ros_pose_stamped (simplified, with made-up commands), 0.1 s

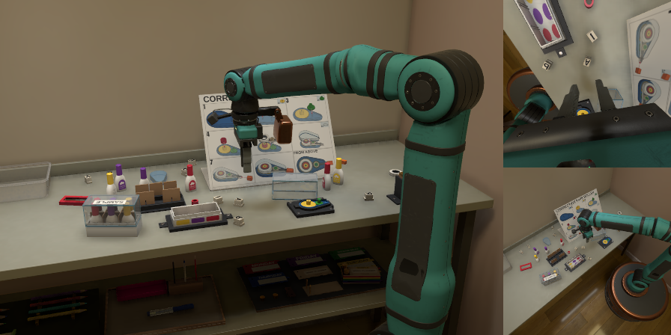R 594 51 123, -1 -1 -100, 90 -44 0, 32. Camera -516 823 661, 76 -54 -37, -58 -81 -1
pose: {position: {x: 0.5941, y: 0.0508, z: 0.1226}, orientation: {x: 0.849, y: 0.528, z: -0.005, w: 0.002}}
gripper: {position: 0.0324}

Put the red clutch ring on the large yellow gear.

pose: {position: {x: 0.6356, y: 0.0995, z: 0.1184}, orientation: {x: 0.840, y: 0.542, z: -0.001, w: -0.002}}
